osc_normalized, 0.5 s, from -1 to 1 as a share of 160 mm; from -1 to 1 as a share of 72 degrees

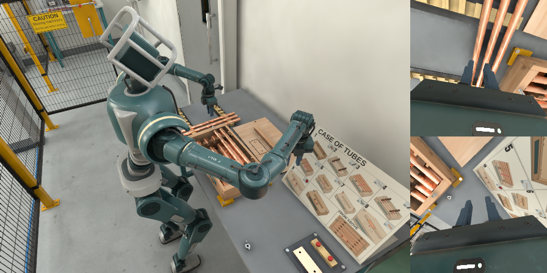R 492 -366 183, -1 0 -100, 89 -46 -1, 30. L 410 224 89, 1 0 -100, 0 -100 0, 23. Base. Camera -55 -860 941, 27 70 -66, 90 -42 -8

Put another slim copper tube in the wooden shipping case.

[0.000, 0.000, 0.000, 0.000, 0.000, 0.000, 0.45, -0.066, 0.028, -0.360, -0.010, 0.004, 0.000, 0.58, 0.000, 0.000, 0.000]
